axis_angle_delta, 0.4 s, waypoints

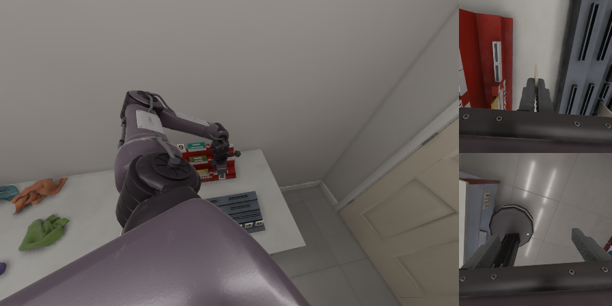R 398 -320 444, 0 0 -100, 0 -100 0, 110. L 329 504 151, 1 0 -100, -41 -91 0, 3. Base. Head 57 46. Camera 98 68 840, 37 58 -73, 84 -55 0

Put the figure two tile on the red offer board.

right position: 0.0 0.0 0.0
left position: 4.8 6.1 -0.7; rotation: -0.15 0.35 -0.93 0.3; gripper: 0.0
base: 0.0 0.0 0.0
head: -0.1 0.0
